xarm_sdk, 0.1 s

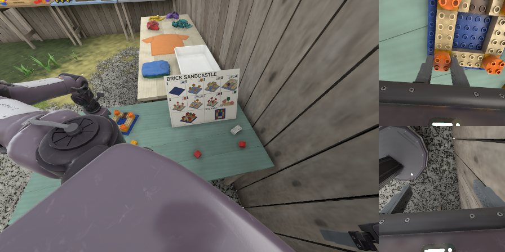R 315 -266 286, 0 0 -100, 70 -71 0, 110. L 140 702 51, 0 0 -100, 48 -88 0, 30. Base. Head 39 55. Camera 108 47 660, 44 36 -82, 63 -78 0
right.set_servo_cartesian([315.3, -265.7, 285.7, 180.0, -0.1, 44.8])
right.set_gripper_position(850)
left.set_servo_cartesian([139.7, 702.1, 51.1, -179.9, -0.2, 28.5])
left.set_gripper_position(233)
base.move(0.0, 0.0, 0.0)
head.move(39.2, 55.4)

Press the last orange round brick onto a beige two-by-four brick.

right.set_servo_cartesian([315.4, -265.7, 285.7, 180.0, -0.1, 44.8])
left.set_servo_cartesian([139.0, 701.6, 46.2, -179.9, -0.1, 28.4])
left.set_gripper_position(157)
base.move(0.1, 0.0, 0.0)
head.move(39.1, 55.4)
